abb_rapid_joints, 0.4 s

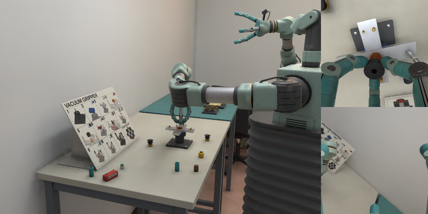R joints 88 59 -18 131 -124 90 -84, 423 -219 561, 82 57 -7, 58 -81 12, 142, tips 0 -82 147, 71 41 147, -71 41 147. L joints 85 16 -76 78 -142 126 143, 563 66 122, 0 0 -100, -60 80 0, 25, tips 0 20 147, 18 -10 146, -19 -11 146. Torso joints 365. Base. Camera -241 1242 538, 60 -76 -24, -78 -62 1
T_ROB_R: MoveAbsJ [88.0,59.0,-18.2,130.7,-123.9,89.7,-83.9], vmax, fine, tool0;
T_ROB_R: g_MoveTo 142.1;
T_ROB_R: Set_thumb [0.0,-81.8,146.7];
T_ROB_R: Set_index [70.7,40.8,146.7];
T_ROB_R: Set_middle [-70.7,40.8,146.7];
T_ROB_L: MoveAbsJ [84.6,16.3,-76.0,77.9,-142.1,125.8,142.6], vmax, fine, tool0;
T_ROB_L: g_MoveTo 25.5;
T_ROB_L: Set_thumb [0.0,19.6,146.7];
T_ROB_L: Set_index [18.0,-10.3,146.4];
T_ROB_L: Set_middle [-18.9,-10.9,146.4];
Set_torso [364.5];
Set_base [0.0,0.0,0.0];

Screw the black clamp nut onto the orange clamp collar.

T_ROB_L: MoveAbsJ [84.1,16.8,-76.0,78.6,-142.2,125.6,142.8], vmax, fine, tool0;
T_ROB_L: g_MoveTo 10.5;
T_ROB_L: Set_thumb [0.0,12.6,144.1];
T_ROB_L: Set_index [8.5,-4.9,142.3];
T_ROB_L: Set_middle [-9.0,-4.8,142.3];
Set_base [-0.1,-0.1,0.0];
